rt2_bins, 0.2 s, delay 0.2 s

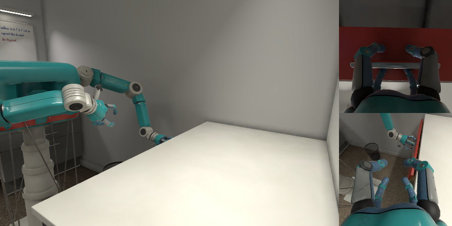R 480 105 968, -28 82 -50, 79 -10 -60, 50, tips 0 -32 123, 31 0 123, 0 31 123, -31 0 124. L 507 537 704, 95 4 -30, -25 68 -69, 61, tips 0 37 123, 37 0 123, 0 -37 123, -36 0 123. Base. Camera 1189 -435 1177, -58 79 -21, 81 59 2

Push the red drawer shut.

0 128 128 128 128 128 128 155 128 128 128 128 128 128 128 128 128 128 128 128 129 128 128 128 128 128 131 128 128 128 128 128 128 128 128 128 128 128 128 128 128 128
